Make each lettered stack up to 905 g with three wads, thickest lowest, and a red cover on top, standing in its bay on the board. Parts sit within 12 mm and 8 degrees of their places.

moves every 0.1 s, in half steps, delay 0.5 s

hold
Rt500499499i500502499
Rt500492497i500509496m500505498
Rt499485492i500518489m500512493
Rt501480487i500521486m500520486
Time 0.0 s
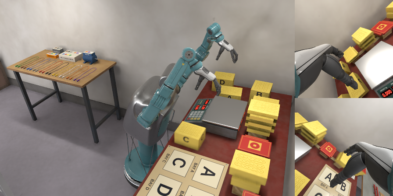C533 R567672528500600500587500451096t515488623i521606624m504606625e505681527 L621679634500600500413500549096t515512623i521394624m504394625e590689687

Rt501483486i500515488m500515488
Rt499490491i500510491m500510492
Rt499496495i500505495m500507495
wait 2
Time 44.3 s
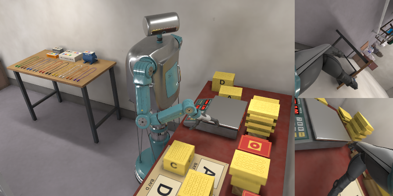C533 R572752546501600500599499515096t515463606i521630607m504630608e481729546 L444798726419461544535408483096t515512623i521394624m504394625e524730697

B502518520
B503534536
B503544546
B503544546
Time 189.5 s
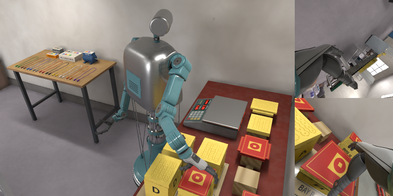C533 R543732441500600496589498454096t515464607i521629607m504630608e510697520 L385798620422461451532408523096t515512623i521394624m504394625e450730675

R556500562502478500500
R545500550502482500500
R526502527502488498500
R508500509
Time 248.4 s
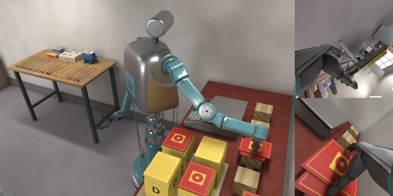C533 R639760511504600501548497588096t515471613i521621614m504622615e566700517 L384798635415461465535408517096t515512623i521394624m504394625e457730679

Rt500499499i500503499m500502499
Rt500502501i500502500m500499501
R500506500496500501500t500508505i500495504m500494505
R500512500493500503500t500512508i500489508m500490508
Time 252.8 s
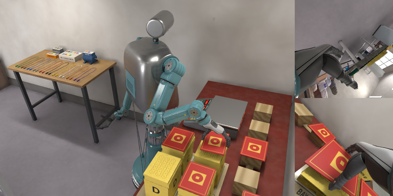C533 R571730488500600496590498456096t516481620i521612621m504612623e494715531 L384798635415461465535408517096t515512623i521394624m504394625e457730678

hold
R500502500
hold
Re486488492
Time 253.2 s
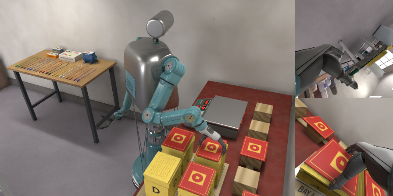C533 R569736487500600497587498452096t516481620i521612621m504612623e492717536 L384798635415461465535408517096t515512623i521394624m504394625e457730678

Re469468482
Re462456474
Re463452472
Re472460479
hold
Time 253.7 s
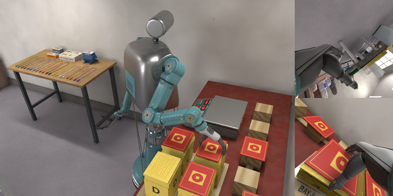C533 R569737487500600497587498452096t515481620i521612621m504612623e491716535 L384798635415461465535408517096t515512623i521394624m504394625e457730679

hold
hold
Rt500505502i500497501m500498501
Rt500501500i500499500m500499500
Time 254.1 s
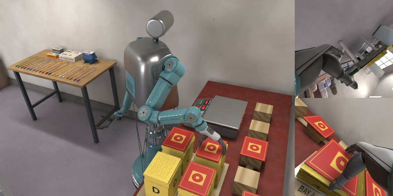C533 R569737487500600496587498452096t515481620i521612621m504612623e485708530 L384798635415461465535408517096t515512623i521394624m504394625e457730679

Rt500499499i500501499m500501499
Rt500499499i500502499m500502499
Rt500498499i500502499m500502499
Rt500497498i500502498m500502498
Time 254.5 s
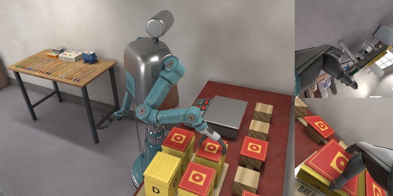C533 R569737487500600497588498452096t515481620i521612621m504612623e484706529 L384798635415461465535408517096t515512623i521394624m504394625e457730678

Rt500494496i500507495m500507494
Rt503488490i500511491m500510492
Rt499486486i500513489m500513489
Rt499491491m500510491
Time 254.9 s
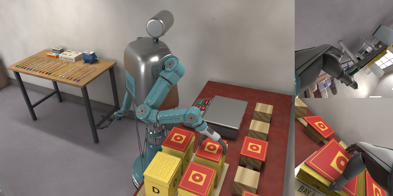C533 R569737487500600497588498452096t515479619i521615619m504614622e484706529 L384798635415461465535408517096t515512623i521394624m504394625e457730678

Ri500505496m500506495
Rt500499500
hold
R500498500
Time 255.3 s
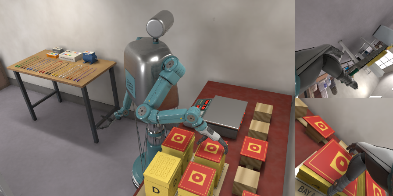C533 R569737487500600497588498452096t517469612i521623613m504622615e484706529 L384798635415461465535408517096t515512623i521394624m504394625e457730678

R502492499
R504476499
R518464497
R544456491
R572460493
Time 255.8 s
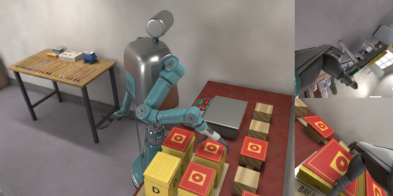C533 R569737487500600496588498452096t515463606i521630607m504630608e484706529 L384798635415461465535408517096t515512623i521394624m504394625e457730678

R596478499
R608494511
R611498525
R607500537
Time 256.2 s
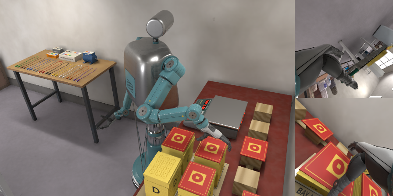C533 R573730486500600496588498452096t515463606i521630607m504630608e488704523 L384798635415461465535408517096t515512623i521394624m504394625e457730678

R604502545
R598512552
R589534551e575498490
R581556548
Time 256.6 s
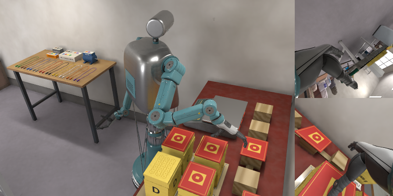C533 R595727488500600497587499452096t515463606i521630607m504630608e507704512 L384798635415461465535408517096t515512623i521394624m504394625e457730678

R575572544
R569578539
R562578532
R553572524
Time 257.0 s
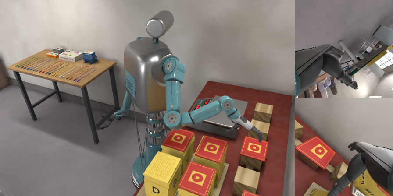C533 R614729497500600496587499452096t515463606i521630607m504630608e521704508 L384798635415461465535408517096t515512623i521394624m504394625e457730678

R537566518
R521558511
R511546506
R505530502
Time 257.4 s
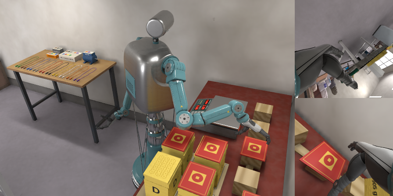C533 R630744506499600496587499451096t515463606i521630607m504630608e535706509 L384798635415461465535408517096t515512623i521394624m504394625e457730678

R500514500
hold
R500500500
hold
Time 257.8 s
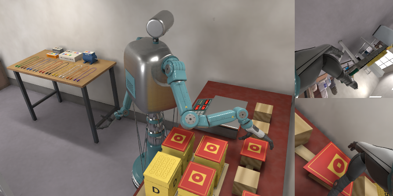C533 R637758509500600496587498452096t515463606i521630607m504630608e543711515 L384798635415461465535408517096t515512623i521394624m504394625e457730678

R500502500t500504504i500495504m500495504
R496502495498498501500t500510509i500489509m500490509
R495506493t500512509i500488510m500488510
R498510494t500510507i500488509m500488509
R499516498t500507504i500487508m500487508
R500512500t500505502i500493504m500494503
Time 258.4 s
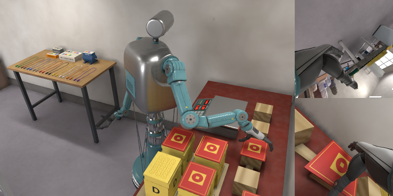C533 R637760509500600496588498452096t515463606i521630607m504630608e543711515 L384798635415461465535408517096t515512623i521394624m504394625e457730678

R498510501t500499500i500498500m500499499
R496510501t501498498i500498500
Rt501499498
Rt500504501i500494503m500495502
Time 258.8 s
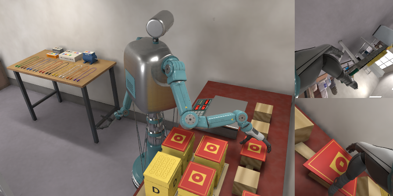C533 R637761508500600496588498453096t515475615i521618617m504618619e542711515 L384798635415461465535408517096t515512623i521394624m504394625e457730678

Rt499504502
Rt499501501i500493504m500495503
hold
hold
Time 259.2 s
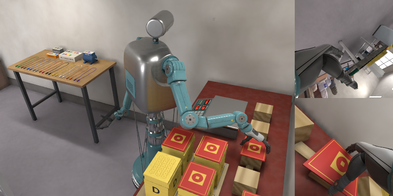C533 R637763508500600495588498453096t515473615i521615618m504616620e542712516 L384798635415461465535408517096t515512623i521394624m504394625e457730678

hold
R497486499
R494464496
R489436489t499502501i500496501m500498500
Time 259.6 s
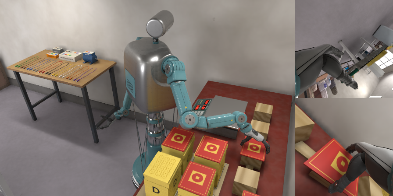C533 R637762508501600495588497453096t515476616i521614620m504614622e542712516 L384798635415461465535408517096t515512623i521394624m504394625e457730678

R477420481e481468467
R460412470
R446412461
R440412457
R436418456
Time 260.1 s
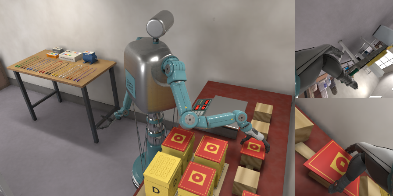C533 R636759508500600495588498452096t515476616i521613621m504613622e541711515 L384798635415461465535408517096t515512623i521394624m504394625e457730678

R424432455
R413450453
R402472453
R396490453
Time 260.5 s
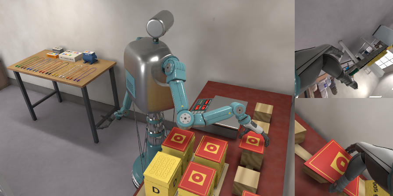C533 R627739501500600496588498453096t515477617i521613620m504613622e532703507 L384798635415461465535408517096t515512623i521394624m504394625e457730678

R394500455
R392502461e409496531
R392502465
R391500468
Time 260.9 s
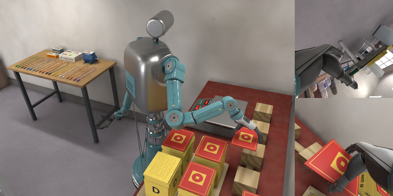C533 R613726493500600496588498453096t515478617i521613620m504613622e522702506 L384798635415461465535408517096t515512623i521394624m504394625e457730678

R390500470
R388500473e440506556
R389500475e452512558
R389502475e462512556
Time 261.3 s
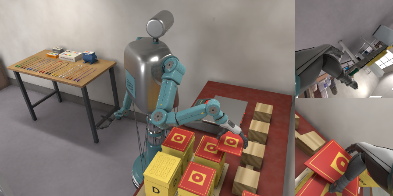C533 R587725482500600496588498453096t515478617i521613620m504613622e498702514 L384798635415461465535408517096t515512623i521394624m504394625e457730679

R389502475e468508551
R389500475e479512545
R389502475e484510536
R389502475e481500529
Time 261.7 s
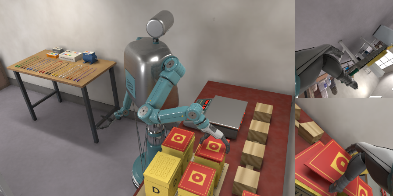C533 R563725476500600495588497453096t515478617i521613620m504613622e484703526 L384798635415461465535408517096t515512623i521394624m504394625e457731679

R388502473e488498518
R390504472e489494511
R401512472e487488505
R413518474e487484499
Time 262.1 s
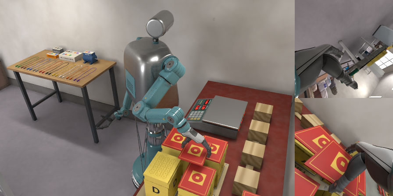C533 R539725471501600496588497453096t515478617i521613620m504613622e478705536 L384798635415461465535408517096t515512623i521394624m504394625e457730678

R436532480e494494500
R463544487e512514502
R483544494e524528501
R495534498e520522501
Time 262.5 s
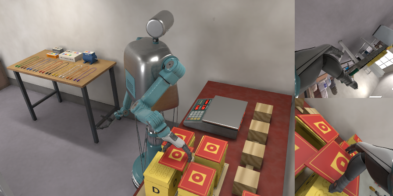C533 R518726466501600496588497453096t515478617i521613620m504613622e476705539 L384798635415461465535408517096t515512623i521394624m504394625e457730678

R500520500t501501500i499497501
hold
hold
hold
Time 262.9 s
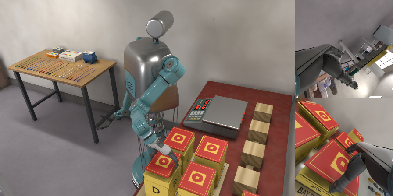C533 R504733461500600496588498453096t515478617i521613620m504613622e477706540 L384798635415461465535408517096t515512623i521394624m504394625e457730678

Rt498500501i500498501m500499500
Rt499500500i501500500m501500500
Rt499499499i500501499m500501499
Rt505498499i500502499m500502499
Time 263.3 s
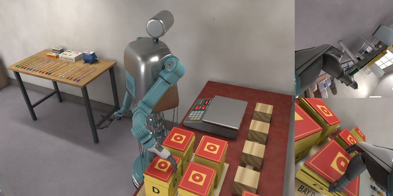C533 R503737461500600496588498453096t516478617i521613620m504613622e478707540 L384798635415461465535408517096t515512623i521394624m504394625e457730678

Rt501498498i500502498m500503498
Rt500497498i500503498m500503498
Rt498492493i500510492m500510492
Rt499490492i500514489m500510492
Rm500511492
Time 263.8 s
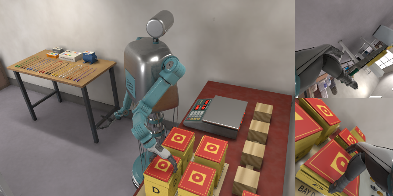C533 R503737461500600496588498452096t515476616i521614619m504614621e478707540 L384798635415461465535408517096t515512623i521394624m504394625e457730678

Rt500496496m500508494
hold
hold
hold
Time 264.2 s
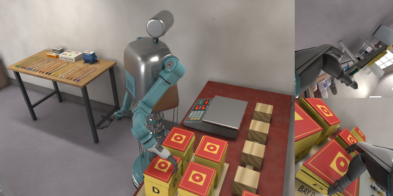C533 R503737461500600496588498452096t516469612i521620614m504621616e478707540 L384798635415461465535408517096t515512623i521394624m504394625e457730678

hold
R500490500
R503476501
R511460506
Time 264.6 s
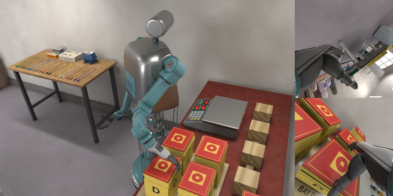C533 R503737461500600496588498452096t515464606i521629607m504630609e478707540 L384798635415461465535408517096t515512623i521394624m504394625e457730678

R525446514
R543440522502500499500
R563442533
R576448541503500501500e508506493
R582452545504500500500
